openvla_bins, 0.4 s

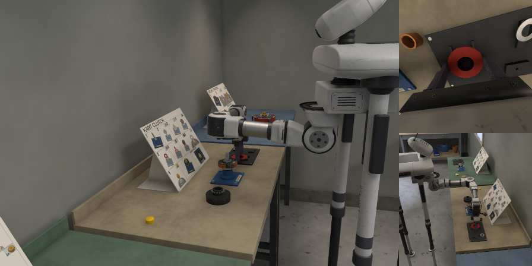R 201 111 1673, 5 96 27, 32 -27 91, 79. Base. Camera 584, -4 -96 -26

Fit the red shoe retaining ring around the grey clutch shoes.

120 99 99 127 129 126 159 128 128 128
